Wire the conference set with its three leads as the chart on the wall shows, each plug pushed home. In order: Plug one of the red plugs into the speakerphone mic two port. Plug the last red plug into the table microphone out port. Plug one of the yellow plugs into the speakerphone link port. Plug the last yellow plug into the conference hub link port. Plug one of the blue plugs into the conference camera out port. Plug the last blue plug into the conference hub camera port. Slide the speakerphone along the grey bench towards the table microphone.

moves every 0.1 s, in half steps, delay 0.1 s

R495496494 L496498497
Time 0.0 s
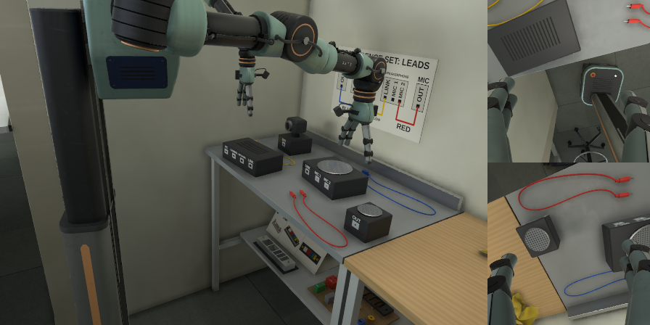C522 R584591505500600500479500598126t500425646i512574647m488574647e522510460 L503580581500600500521500402126t500575645i512426647m488426647e448467601

hold
hold
R494498496
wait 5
R497498493t500501500i500499500m500499500
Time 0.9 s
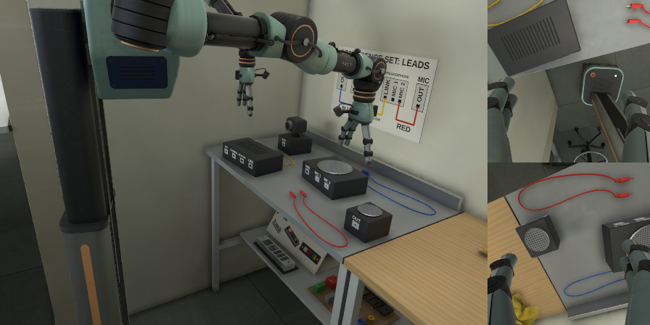C522 R584591505500600500479500598126t500425646i512574647m488574647e522510460 L503580581500600500521500402126t500575645i512426647m488426647e448467601

R500506480504502503500t500509500i500491500m500491500
R501510478t500512500i500488500m500488500
Rt500511500i500489500m500489500
Rt500508499i500490499m500490499
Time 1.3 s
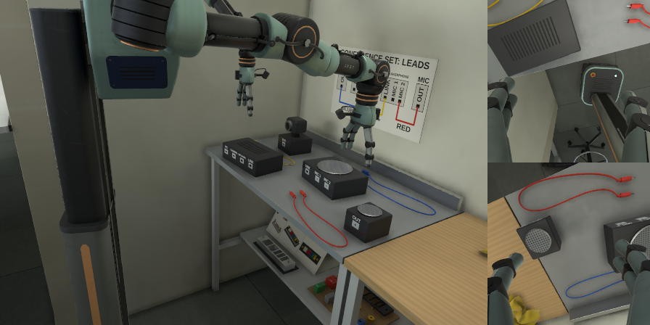C522 R585592503498600501480498598111t500435646i512563647m488563647e523511458 L503580581500600500521500402126t500575645i512426647m488426647e448467601

Rt500506500i500489500m500489500
Rt500506500i500489500m500489500
Rt500506500i500488500m500488500
Rt500507500i500489496m500489496
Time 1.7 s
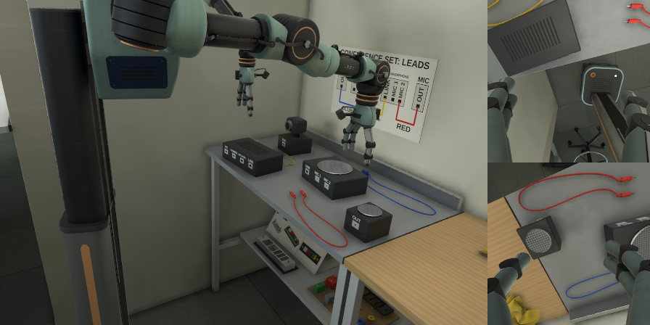C522 R585592503498600501480499598091t500443646i512551647m488551647e523511458 L503580581500600500521500402126t500575645i512426647m488426647e448467601

Rt500508500i500489491m500489491
Rt500509500i500487485m500487485
Rt500509497i500489488m500489488
Rt500509493i500489493m500489493
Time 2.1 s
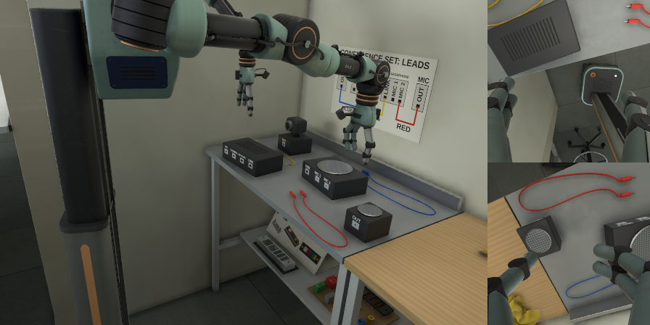C522 R585592503498600501480499598064t500453646i512534635m488534635e523511458 L503580581500600500521500402126t500575645i512426647m488426647e448467601

Rt500509489i500490497m500490497
Rt500512487i500494499m500494499
Rt500510490i500494499m500494499
Rt500508495i500496500m500496500
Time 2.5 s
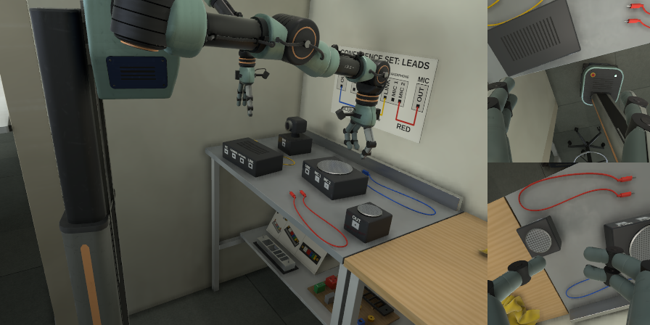C522 R585592503498600501480499598040t500467633i512524631m488524631e523511458 L503580581500600500521500402126t500575645i512426647m488426647e448467601

Rt500506498
Rt500505500
Rt500507500
Rt500506499i500498499m500498499
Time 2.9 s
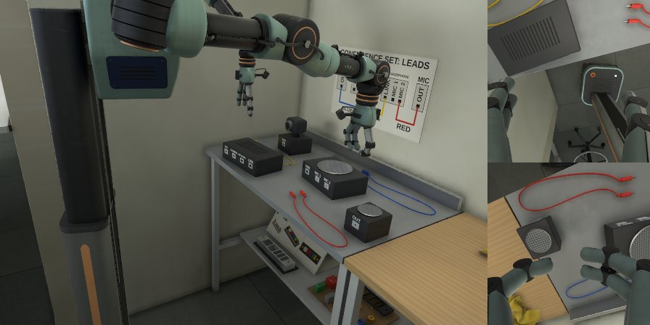C522 R585592503498600501480499598029t500474630i512521631m488521631e523511458 L503580581500600500521500402126t500575645i512426647m488426647e448467601

R497498493t500501500i500499500m500499500
R499500489502500499500t500503498i500496498m500496498
R502504486504502500500t500501500i500501500m500501500
R507506481504504500500
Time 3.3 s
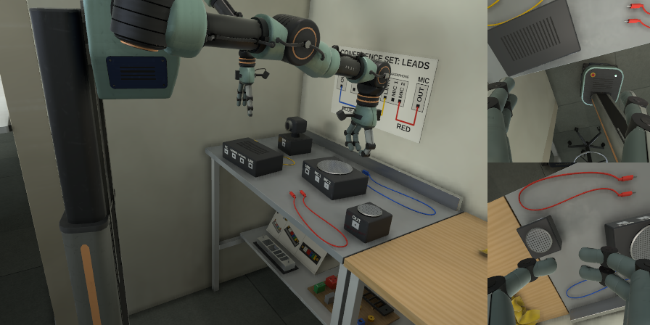C522 R586593503498600502480498598022t500479629i512518630m488518630e523511458 L503580581500600500521500402126t500575645i512426647m488426647e448467601

R510512475505504502500i500502501m500502501
R514514469507504501500t500499501
R515518462507504501500e504544476
R517520457507504501500e498552472
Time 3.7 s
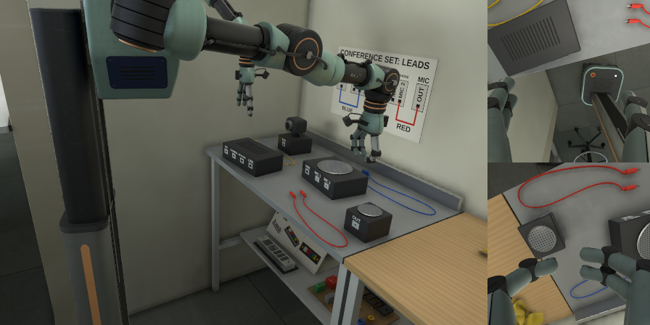C522 R589596498497600506483494598024t500479629i512520630m488520630e525516454 L503580581500600500521500402126t500575645i512426647m488426647e448467601

R517524448509506500500e502558466
R519524442508506498500e499552465
R518528434507506497500e499554461
R515532424507506497500
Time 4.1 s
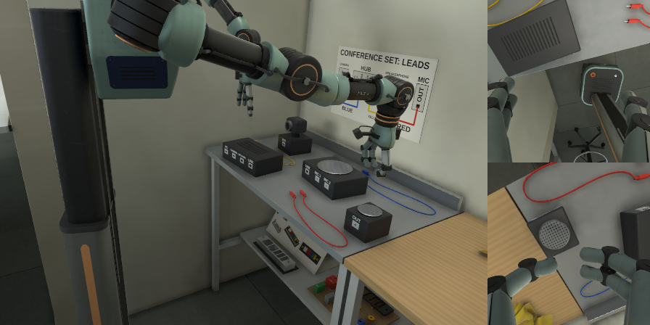C522 R595602488498599512487488598025t500479630i512520630m488520630e524528448 L503580581500600500521500402126t500575645i512426647m488426647e448467601

R514530416505506497500
R510532409505504496500
R506530404504504494500
R498530402502502495500
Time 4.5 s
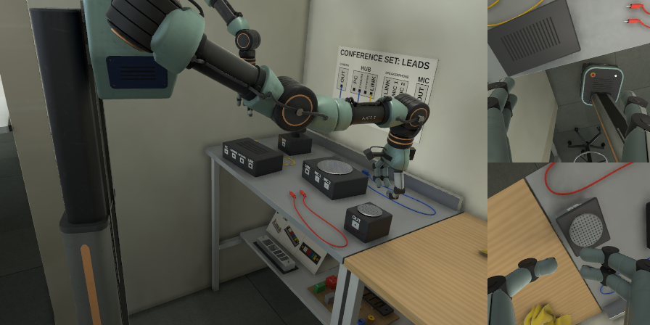C522 R598609470501599516491484598025t500479630i512520630m488520630e522541438 L503580581500600500521500402126t500575645i512426647m488426647e448467601

R492526398501500493500
R486522394498500492500
R479518395496498491500
R473514396496494491500
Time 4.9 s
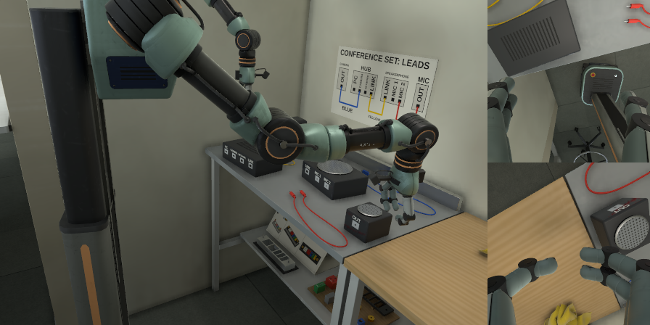C522 R597615448507599516490485598025t500479630i512520630m488520630e515555425 L503580581500600500521500402126t500575645i512426647m488426647e448467601

R465508402494492492500
R461502408491490491500
R458498416491488491500
R453494423492486493500
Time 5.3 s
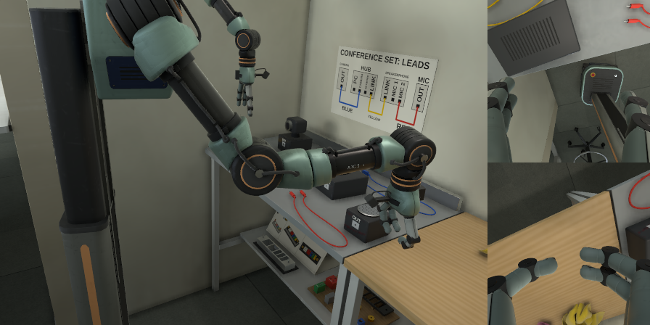C522 R590616427513599511483491598025t500479630i512520630m488520630e505565411 L503580581500600500521500402126t500575645i512426647m488426647e448467601

R451490433490486494500
R449486438489484494500
R447484448489482494500
R446482457489480496500
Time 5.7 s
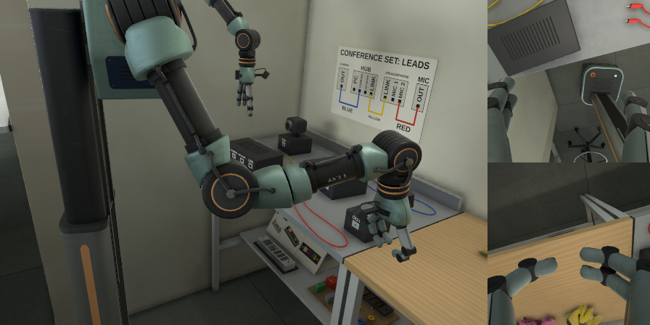C522 R579614413517598506471500596025t500479630i512520630m488520630e493571398 L503580581500600500521500402126t500575645i512426647m488426647e448467601

R448482465489480496500
R451482472492482497500
R454482477492482497500
R458482482493482499500
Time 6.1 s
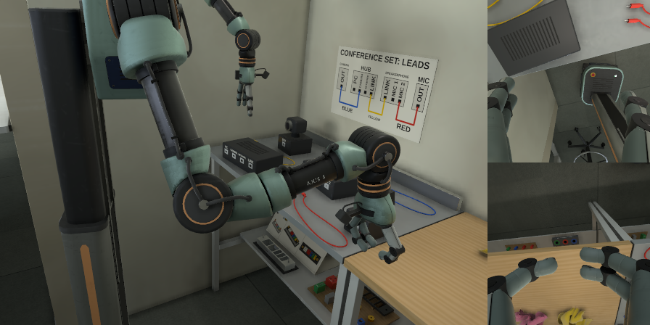C522 R569610406520598501458507590025t500479630i512520630m488520630e483572387 L503580581500600500521500402126t500575645i512426647m488426647e449466601

R460484486493484499500
R466488489494488501500
R471490494496488500500
R478490495497490499500
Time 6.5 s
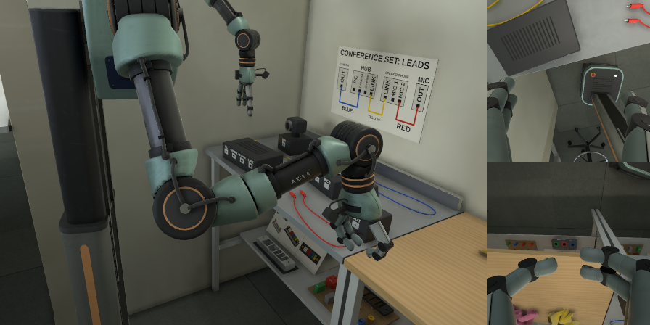C522 R561607403520598498448512585025t500479630i512520630m488520630e476571380 L503580581500600500521500402126t500575645i512426647m488426647e449466601

R483492497497494499500
R489496496498496501500
R495496498
hold
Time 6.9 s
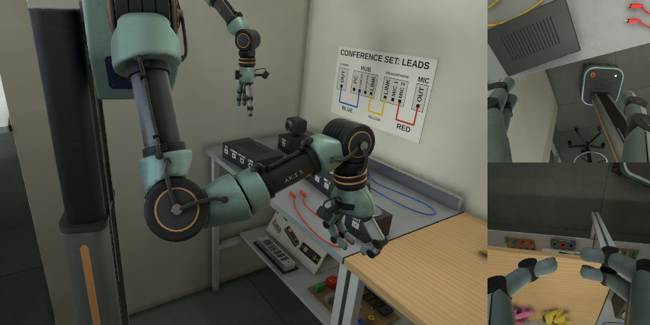C522 R558606403521598498444514582025t500479630i512520630m488520630e474571378 L503580581500600500521500402126t500575645i512426647m488426647e449466601

hold
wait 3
R496498500
hold
R496498497
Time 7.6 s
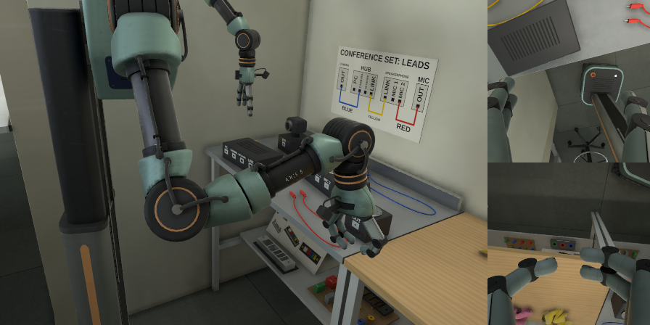C522 R558606403521598498444514582025t500479630i512520630m488520630e474570377 L503580581500600500521500402126t500575645i512426647m488426647e449466601

hold
hold
hold
B500499503
B500498510
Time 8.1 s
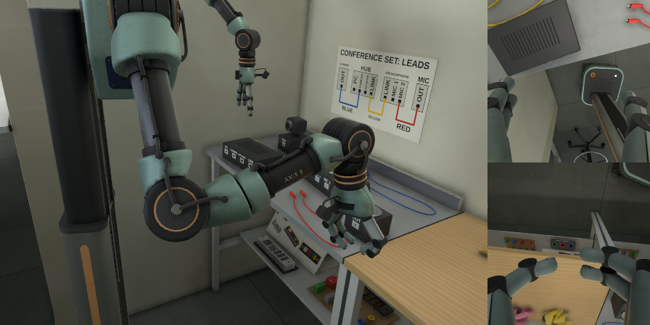C522 R558606403521598498444514582025t500479630i512520630m488520630e474570377 L503580581500600500521500402126t500575645i512426647m488426647e449466601

B499497519
B499495528
B499494536
R497498499 B499492545
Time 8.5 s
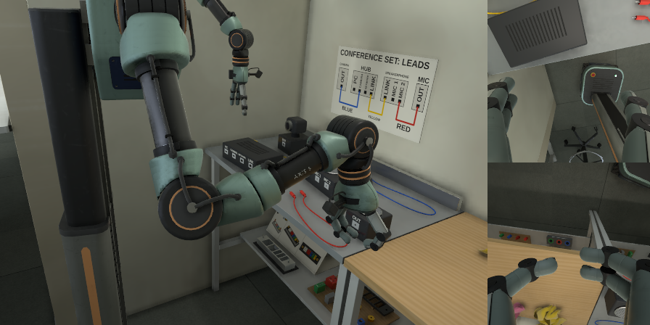C522 R562606410521598499439514578025t500479630i512520630m488520630e478570378 L495580584500600500527500404126t500575645i512426647m488426647e442466600

B498491552
B498490559
B498489565
B498488569
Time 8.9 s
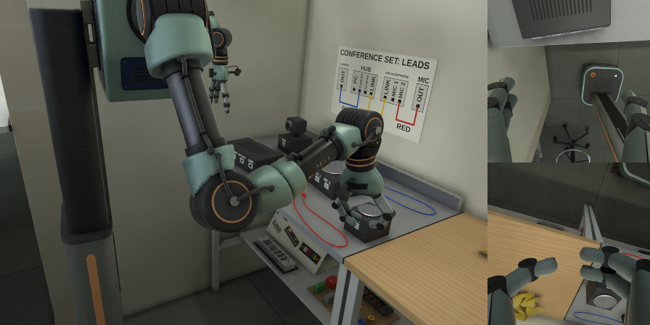C522 R570606428521598502427514567025t500479630i512520630m488520630e492570383 L476580589500600500542500409126t500575645i512426647m488426647e422466597

B498487574
B499487578
B498486582
B498485583
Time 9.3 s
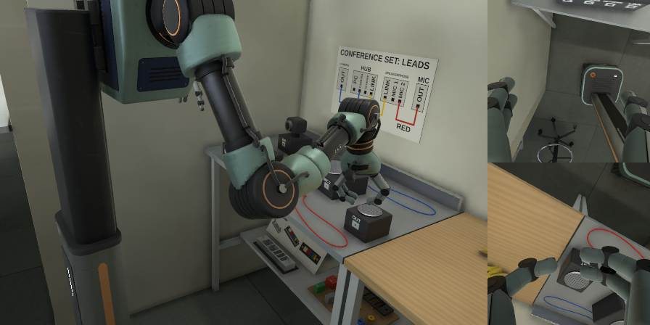C522 R575606455519598507414514549025t500479630i512520630m488520630e509570394 L448580592500600500562500421126t500575645i512426647m488426647e394466587

B498486582
L498496496 B498486581
B498486580
B498486578
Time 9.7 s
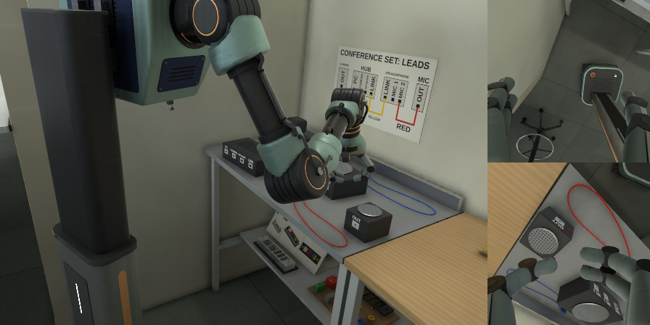C522 R575606486517598512404514526025t500479630i512520630m488520630e526570410 L417580586500600500579500439126t500575645i512426647m488426647e366466569

B498487577
B498488572
B498488568
B499489563
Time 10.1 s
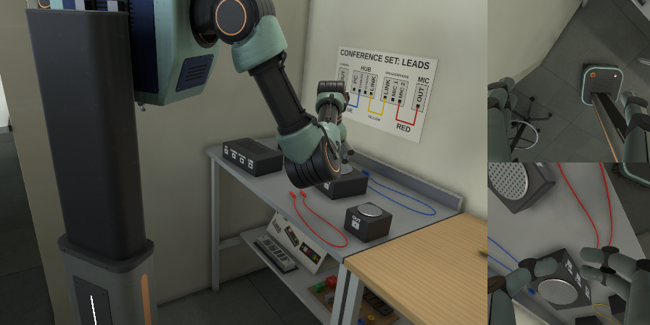C522 R567606513514598515401514504025t500479630i512520630m488520630e537570428 L392580575500600500591500458126t500575645i512426647m488426647e346466546

B499490556
B499492548
B498493540
B499495533
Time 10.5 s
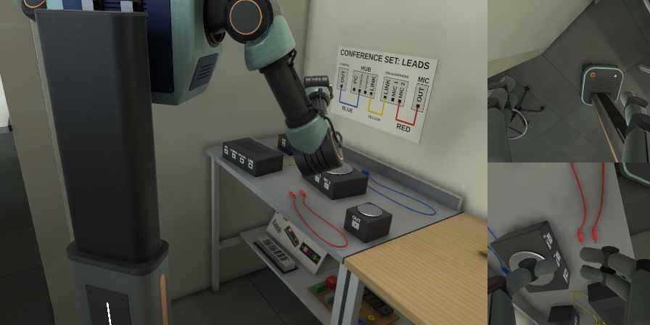C522 R559606531511598517402514488025t500479630i512520630m488520630e542570443 L375580564500600500596500473126t500575645i512426647m488426647e334466527

B499496525
B500497516
B500498507
hold
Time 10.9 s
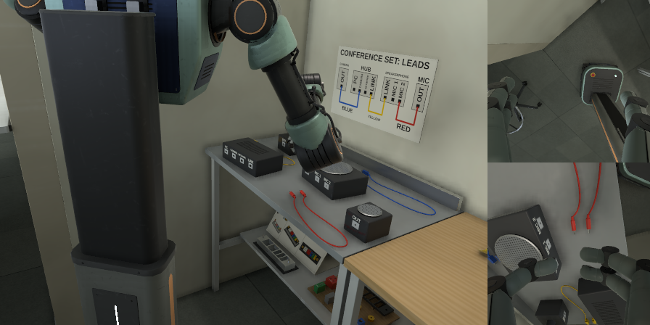C522 R554606538510598518403514481025t500479630i512520630m488520630e544570450 L369580559500600500598500480126t500575645i512426647m488426647e329466517

hold
hold
hold
R505522502498502496500
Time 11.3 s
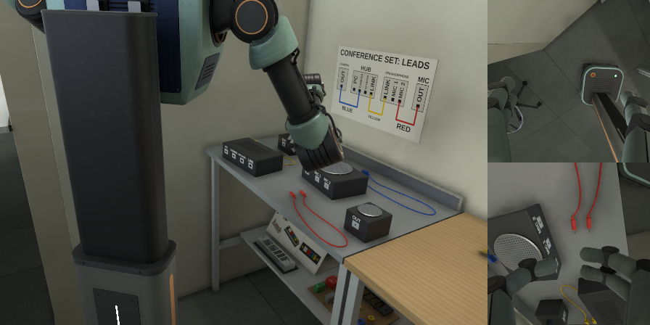C522 R554606538510598518403514481025t500479630i512520630m488520630e544570451 L369580559500600500598500480126t500575645i512426647m488426647e329466517

R512548507497506495500
R513572509496508491500
R510588506491506486500
R498594501489502485500
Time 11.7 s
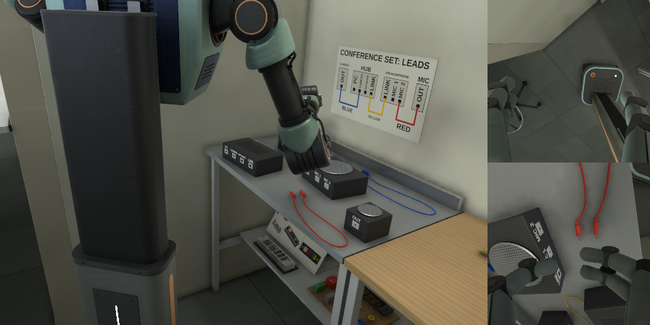C522 R557618539516598514403518485025t500479630i512520630m488520630e538573453 L369580559500600500598500480126t500575645i512426647m488426647e329466517

R489590496487498486500
R488570493490496487500
R489544492494496492500
R493522494496498497500
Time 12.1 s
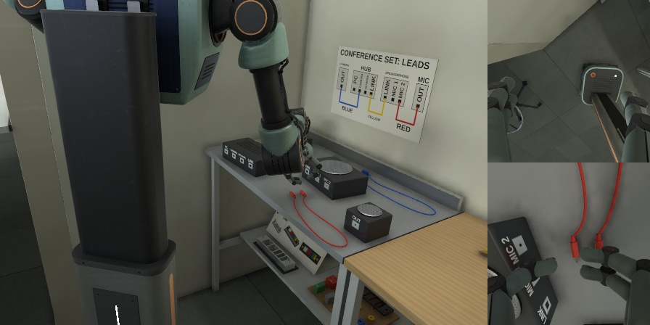C522 R555635539525597506405525482025t500479630i512520630m488520630e525578457 L369580559500600500598500480126t500575645i512426647m488426647e329466517

hold
hold
hold
R501498497
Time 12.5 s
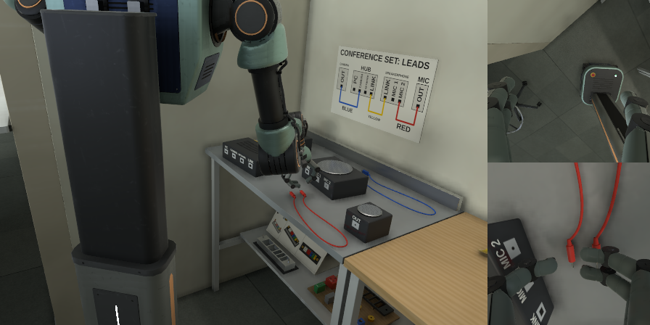C522 R555637539525597505405526481025t500479630i512520630m488520630e523578458 L369580559500600500598500480126t500575645i512426647m488426647e329466517

hold
R504504498498498505500t500502499i500499500m500499500 L497502499500496496500t500492500i500509500m500509500
R510516502495496518500t500507497i500495498m500495498 L496508500500488491500t500488500i500512500m500512500
R513526505494494529500t500503499i500498499m500498499 L492516502499478485500t500489500i500511500m500511500
R514534507492494535500t500507497i500494498m500494498 L490522502498470477500t500491500i500511500m500511500
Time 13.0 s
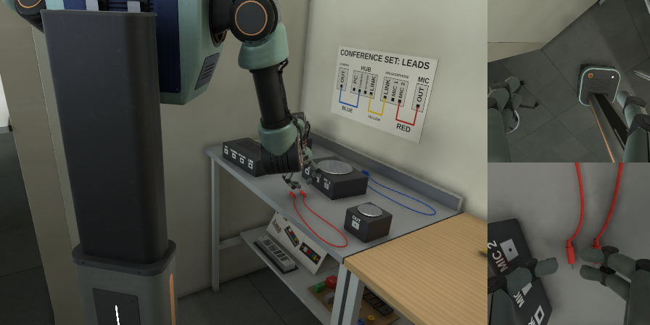C522 R555639539520598504404520479021t500481629i512519630m488519630e526577459 L368581559503600500599497484117t500568646i512434647m488434647e327469515

R511530506494494529500t500499500i500499500m500499500 L493528499496468473500t500493500i500511500m500511500
R505522502t500504499i500496499m500496499 L493534494494468474500t500494500i500511500m500511500
R504516498t500497503i500502502m500502502 L498538490492468473500t500494500i500511500m500511500
R502512499 L505540487491468471500t500494500i500511500m500511500
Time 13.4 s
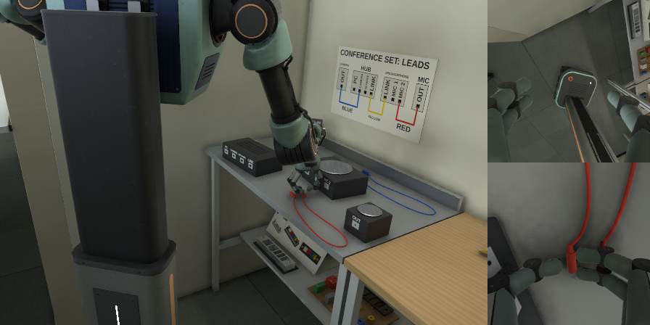C522 R557646540500600500403500475014t500484627i512515629m488515629e533574465 L367588560522598500597478507094t500558646i512447647m488447647e315487505

R504510500t500497502 L514542482491472471500t500493500i500511500m500511500
R506510499 L522540481491474471500t500492500i500511500m500511500
R508510498 L525536484490478474500t500491500i500512500m500512500
R506506499 L524530486492482479500t500491500i500512500m500512500
